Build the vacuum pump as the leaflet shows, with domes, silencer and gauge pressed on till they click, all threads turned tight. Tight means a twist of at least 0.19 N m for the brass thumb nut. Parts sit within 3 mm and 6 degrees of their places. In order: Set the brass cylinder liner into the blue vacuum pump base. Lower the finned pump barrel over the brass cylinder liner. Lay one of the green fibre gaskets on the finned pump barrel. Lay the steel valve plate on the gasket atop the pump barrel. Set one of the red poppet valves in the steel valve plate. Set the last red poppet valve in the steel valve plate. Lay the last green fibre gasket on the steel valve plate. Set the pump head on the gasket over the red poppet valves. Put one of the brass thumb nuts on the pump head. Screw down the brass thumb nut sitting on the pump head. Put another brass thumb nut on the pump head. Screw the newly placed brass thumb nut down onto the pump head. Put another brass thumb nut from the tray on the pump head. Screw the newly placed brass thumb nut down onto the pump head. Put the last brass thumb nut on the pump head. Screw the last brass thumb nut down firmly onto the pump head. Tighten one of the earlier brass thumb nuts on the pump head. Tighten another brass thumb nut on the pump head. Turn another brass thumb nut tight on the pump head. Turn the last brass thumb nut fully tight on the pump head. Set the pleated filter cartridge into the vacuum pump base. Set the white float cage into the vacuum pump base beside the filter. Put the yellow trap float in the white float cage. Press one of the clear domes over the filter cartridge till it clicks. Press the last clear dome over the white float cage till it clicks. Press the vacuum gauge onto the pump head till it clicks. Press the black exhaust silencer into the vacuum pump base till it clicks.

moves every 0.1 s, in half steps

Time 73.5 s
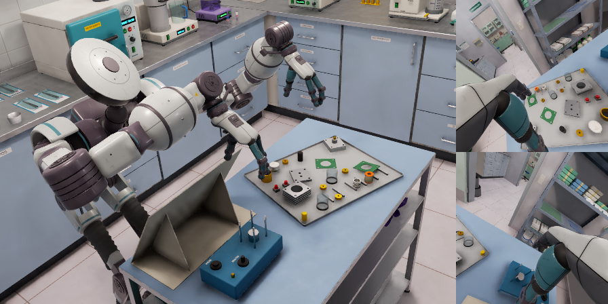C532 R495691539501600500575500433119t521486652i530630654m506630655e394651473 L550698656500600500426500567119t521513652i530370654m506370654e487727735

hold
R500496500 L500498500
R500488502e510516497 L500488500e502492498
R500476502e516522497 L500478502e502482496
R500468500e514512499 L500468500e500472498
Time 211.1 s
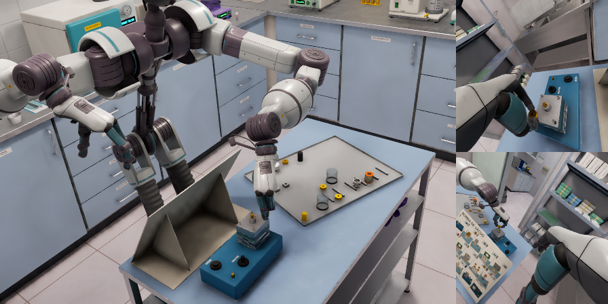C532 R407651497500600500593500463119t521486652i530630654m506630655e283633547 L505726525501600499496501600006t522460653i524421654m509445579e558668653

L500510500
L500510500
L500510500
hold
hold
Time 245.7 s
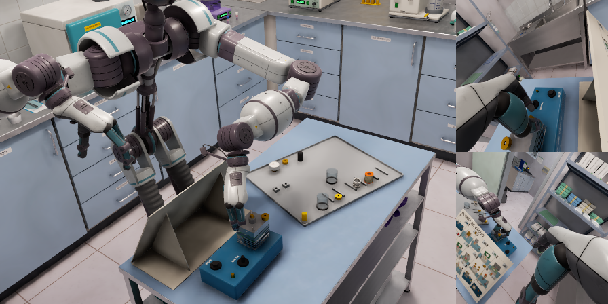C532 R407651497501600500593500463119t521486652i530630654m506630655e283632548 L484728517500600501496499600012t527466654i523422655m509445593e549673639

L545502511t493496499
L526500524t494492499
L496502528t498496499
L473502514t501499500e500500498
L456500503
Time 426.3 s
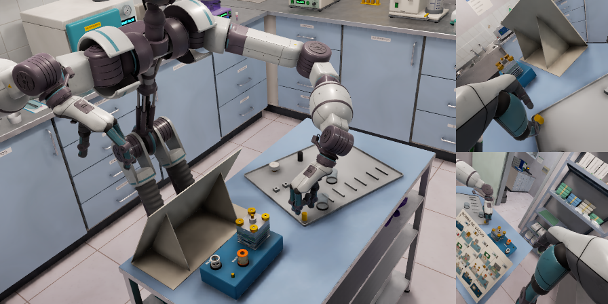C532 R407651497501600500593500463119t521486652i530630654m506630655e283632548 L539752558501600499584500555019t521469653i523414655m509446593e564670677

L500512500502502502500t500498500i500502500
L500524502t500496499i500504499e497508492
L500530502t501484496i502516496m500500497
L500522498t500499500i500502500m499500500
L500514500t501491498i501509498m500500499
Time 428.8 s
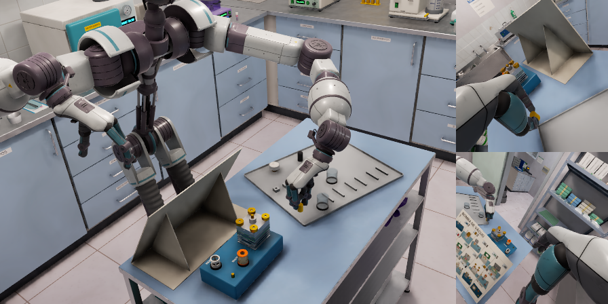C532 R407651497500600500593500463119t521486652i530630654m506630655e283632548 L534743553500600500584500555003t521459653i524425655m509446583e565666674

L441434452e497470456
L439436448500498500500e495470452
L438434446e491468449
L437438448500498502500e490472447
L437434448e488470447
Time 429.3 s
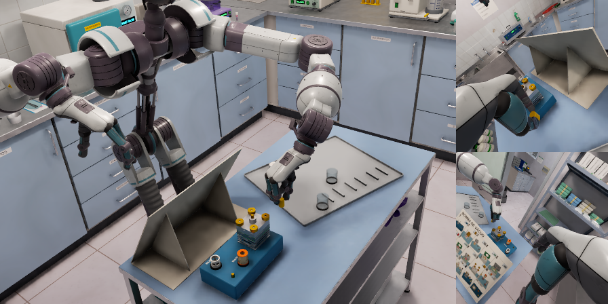C532 R407651497500600500593500463119t521486652i530630654m506630655e283632548 L519727540500600500583500556004t521459653i524425655m509445581e563658661

L436440445500498502500e486470443
L434444443
L432456441500498500500
L428472437e469482432
L422490435498498500500e463490427
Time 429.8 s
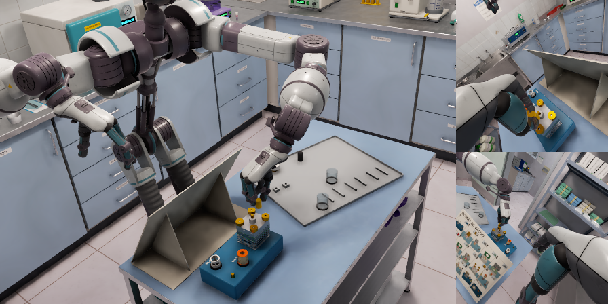C532 R407651497500600500593500463119t521486652i530630654m506630655e283632547 L498714523499600501582500557004t521459653i524425655m509445581e557651643

L420502432498496500500e459498429
L424520437e457510431
L428534439498498500500e453518433
L430548441e450526436
L432550441498498500500e446526438
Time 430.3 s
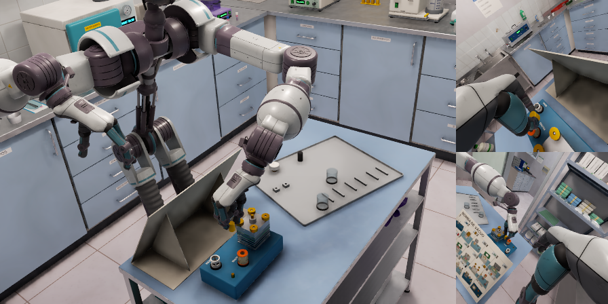C532 R407651497500600500593500463119t521486652i530630654m506630655e283632547 L478722506499600501581501559004t521459653i524425655m509445581e544654624

L436552445e446528444
L441548450498498500500e449526450
L456542465e460524465
L475532478
L493518489
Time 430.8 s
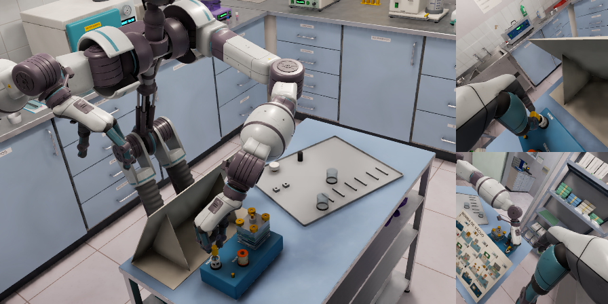C532 R407651497501600500593500463119t521486652i530630654m506630655e283632548 L466732495499600500580501560004t521459653i524425655m509445581e532660612

L496514500
L502506502
L502502500
hold
hold
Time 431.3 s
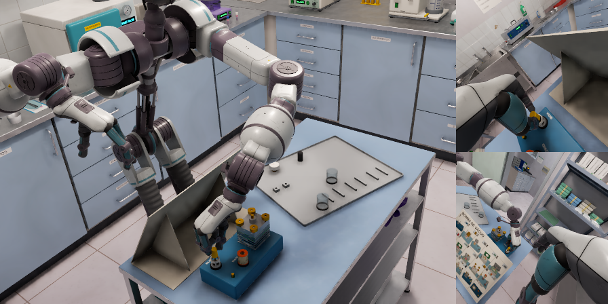C532 R407651497500600500593500463119t521486652i530630654m506630655e283632548 L466733496499600500580501560004t521459653i524425655m509445581e531661612

hold
L500500500
hold
L500504498498500502500
L500508498
L502512498
L500510498
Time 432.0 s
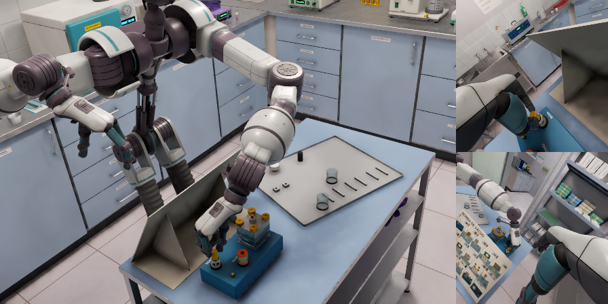C532 R407651497500600500593500463119t521486652i530630654m506630655e283632548 L466735495498600499580502560004t521459653i524425655m509445581e531663612

L500512500
L500512502
L500512502
L500510500
L500510500
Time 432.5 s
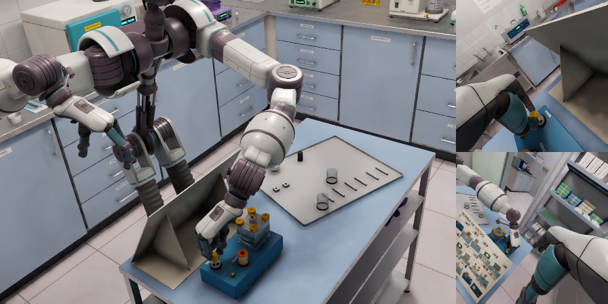C532 R407651497500600500593500463119t521486652i530630654m506630655e283632548 L466738495498600499580502560004t521459653i524425655m509445581e530665612

L500510500
L500508500
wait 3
Lt500497499i500504499
Lt500501500i500501500
Li500499500
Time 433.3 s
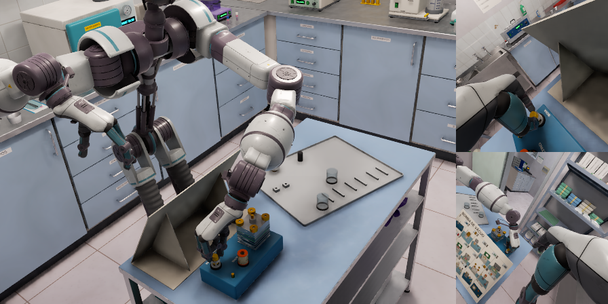C532 R407651497500600500593500463119t521486652i530630654m506630655e283632548 L466739495498600499580502560006t521461653i524424655m509445581e530666612

Li500499500
Lt500501500i500499500
Li500499500
Lt500505500i499494500m500500501
L500496500t500508500i499491499m500499504
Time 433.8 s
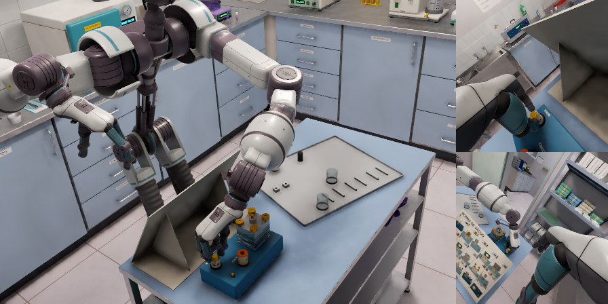C532 R407651497500600500593500463119t521486652i530630654m506630655e283632548 L466739495498600499580502560011t521464653i523420655m509445581e530666612

L500476500t500511500i498489499m500499505e508482501
L506452504t500512500i498489500m500499505e516468505
L523434520500494500500t501510500i499491500m500499504e535456522
L542428537500486502500t500506500m500502506e555448544
L559436552500482502500t500503500m500502505e566450561
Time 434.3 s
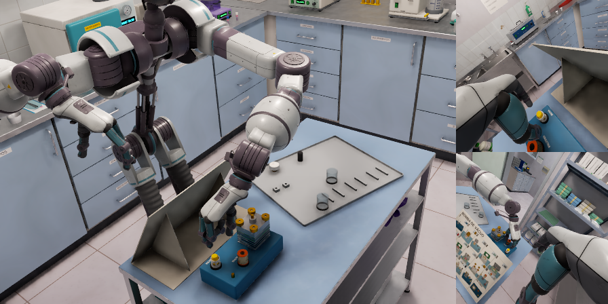C532 R407651497501600500593500463119t521486652i530630654m506630655e283632548 L472725500498600498576503565031t521478653i522406655m509445590e538656617

L570450561502480500500m500501504e567454571
L578466565502476500500m500500502e567460579
L578480567502476500500e562468584
L579490570502476500500e556474588
L581496570502474500500e550476590
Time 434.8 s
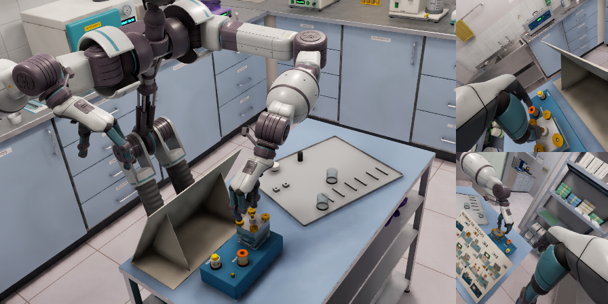C532 R407651497501600500593499463119t521486652i530630654m506630655e283632548 L494718519499600498560502580032t521478653i522406654m509446593e555646639

L581502570502474500500e546480589
L581508570502476500500e540484589
L581512570502476500500e534488589
L580518568502476500500e530494590
L576532567502476500500e524504582
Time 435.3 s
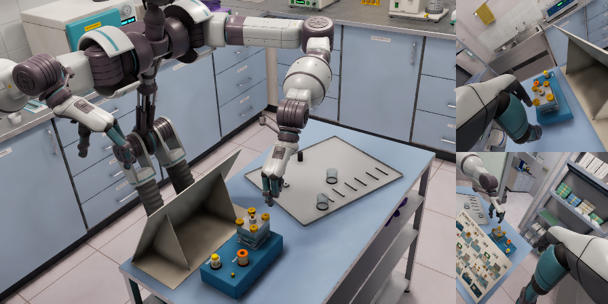C532 R407651497501600500593500463119t521486652i530630654m506630655e283632548 L515721538499600499539501592032t521478653i522406654m509446593e566642664

L576540565502476500500e521508580
L576542563500476500500e515510577
L574544563502478498500
L572546565502478498500
L574546565500478500500
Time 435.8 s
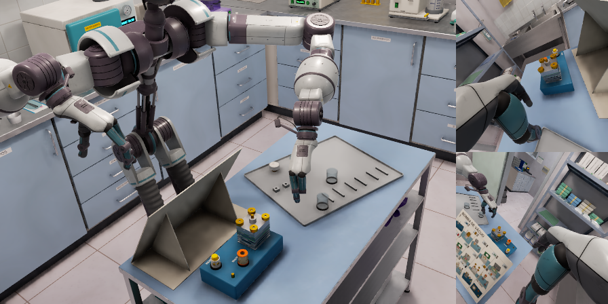C532 R407651497501600500593500463119t521486652i530630654m506630655e283632548 L535733555499600500518500598032t521478653i522406654m509446593e569646685

L574546565500476500500e503516572
L574544563502476498500e502510564
L570544561502478498500e500514560
L564544555500480498500e496518556
L549532541500486498500e495512542
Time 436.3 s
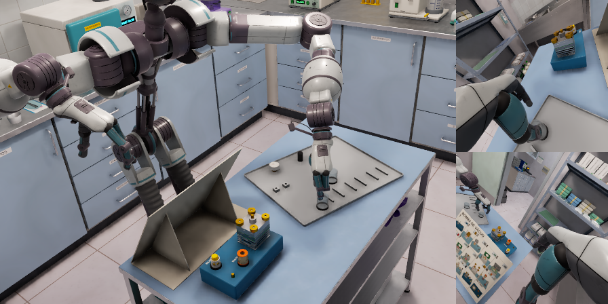C532 R407651497501600500593499463119t521486652i530630654m506630655e283632548 L554745571500600500498500600032t521478653i522406654m509446593e570651703

L532522528500490500500e496508526
L515514515
hold
L500500498
hold
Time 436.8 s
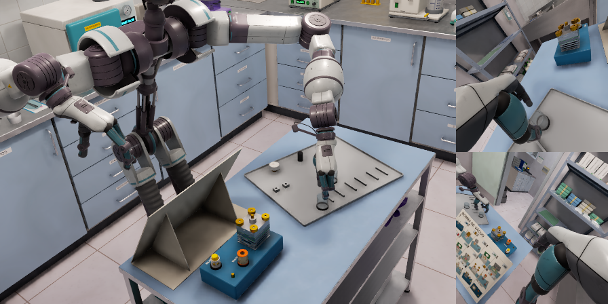C532 R407651497501600500593500463119t521486652i530630654m506630655e283632548 L557747574499600500495500600032t521478653i522406654m509446593e569652707

L500504500
L500514498500500498500
L500526496
L500530496
L502526498
